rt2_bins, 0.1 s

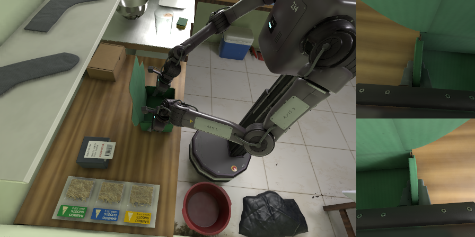R 568 -45 33, 43 0 -90, -1 -100 0, 9. L 571 180 32, 42 0 -91, 0 -100 0, 9. Base. Camera 503 611 824, -8 -53 -85, -100 -1 10

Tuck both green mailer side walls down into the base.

0 129 128 127 128 128 128 241 129 128 127 128 128 128 241 143 126 128
